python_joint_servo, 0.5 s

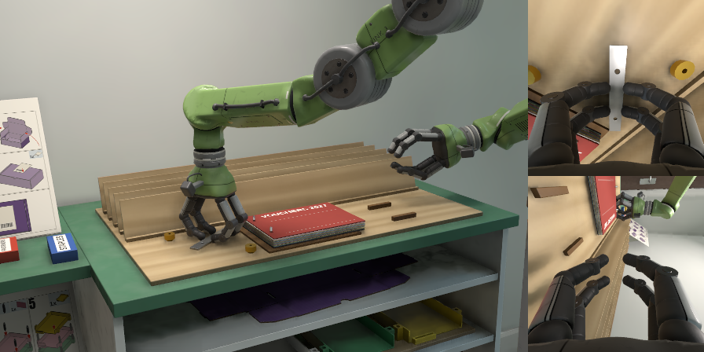R joints 14 -22 47 42 -132 101 33, 445 -37 931, 26 94 -21, 1 22 98, 19, tips 18 -17 147, 18 17 147, -18 17 147, -18 -18 147. L joints 29 -5 43 46 150 99 -24, 443 400 828, 0 0 -100, 81 59 0, 15, tips 18 16 131, 18 -15 131, -18 -15 131, -18 15 131. Torso joints 846. Base. Camera -649 799 1257, 88 -41 -25, -43 -90 -3
right.servo_j([0.251, -0.380, 0.813, 0.729, -2.305, 1.766, 0.575])
right.gripper.move(0.019)
right.move_thumb(0.018, -0.017, 0.147)
right.move_index(0.018, 0.017, 0.147)
right.move_middle(-0.018, 0.017, 0.147)
right.move_ring(-0.018, -0.018, 0.147)
left.servo_j([0.510, -0.091, 0.743, 0.794, 2.610, 1.737, -0.410])
left.gripper.move(0.015)
left.move_thumb(0.018, 0.016, 0.131)
left.move_index(0.018, -0.015, 0.131)
left.move_middle(-0.018, -0.015, 0.131)
left.move_ring(-0.018, 0.015, 0.131)
torso.move(0.846)
base.move(0.000, 0.000, 0.000)

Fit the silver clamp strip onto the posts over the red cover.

right.servo_j([0.251, -0.381, 0.814, 0.730, -2.305, 1.767, 0.575])
right.move_thumb(0.018, -0.017, 0.146)
right.move_index(0.018, 0.018, 0.147)
right.move_ring(-0.018, -0.017, 0.147)
left.servo_j([0.509, -0.113, 0.774, 0.812, 2.593, 1.773, -0.426])
left.gripper.move(0.000)
left.move_thumb(0.018, 0.013, 0.129)
left.move_index(0.018, -0.009, 0.128)
left.move_middle(-0.018, -0.008, 0.128)
left.move_ring(-0.018, 0.008, 0.127)
